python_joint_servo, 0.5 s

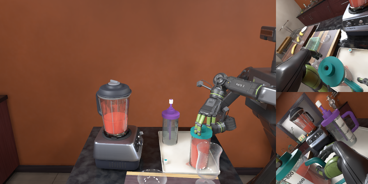R joints 39 5 -78 104 -36 -71 156, 476 160 1029, 56 81 -17, 82 -57 1, 20, tips 15 30 124, 24 64 125, 6 65 126, -10 40 66, -21 39 59. L joints 113 48 -101 114 71 -100 105, 483 247 1127, 0 -1 -100, -73 -69 0, 96, tips 15 13 123, 23 -106 124, 6 -106 126, -10 -40 66, -21 -39 60. Torso joints 477. Base. Camera 815 1151 1604, -4 -95 -31, -100 4 -1
right.servo_j([0.684, 0.092, -1.358, 1.807, -0.632, -1.236, 2.722])
right.gripper.move(0.020)
right.move_thumb(0.015, 0.030, 0.124)
right.move_index(0.024, 0.064, 0.125)
right.move_middle(0.006, 0.065, 0.126)
right.move_ring(-0.010, 0.040, 0.066)
right.move_little(-0.021, 0.039, 0.059)
left.servo_j([1.970, 0.838, -1.758, 1.990, 1.237, -1.751, 1.829])
left.gripper.move(0.096)
left.move_thumb(0.015, 0.013, 0.123)
left.move_index(0.023, -0.106, 0.124)
left.move_middle(0.006, -0.106, 0.126)
left.move_ring(-0.010, -0.040, 0.066)
left.move_little(-0.021, -0.039, 0.060)
torso.move(0.477)
base.move(0.000, 0.000, 0.000)

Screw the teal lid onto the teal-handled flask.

right.servo_j([0.679, 0.106, -1.356, 1.824, -0.633, -1.236, 2.720])
right.move_index(0.024, 0.064, 0.126)
right.move_ring(-0.010, 0.040, 0.067)
left.servo_j([1.942, 0.801, -1.764, 1.961, 1.219, -1.736, 1.846])
left.gripper.move(0.095)
left.move_index(0.024, -0.106, 0.124)
left.move_ring(-0.010, -0.040, 0.065)
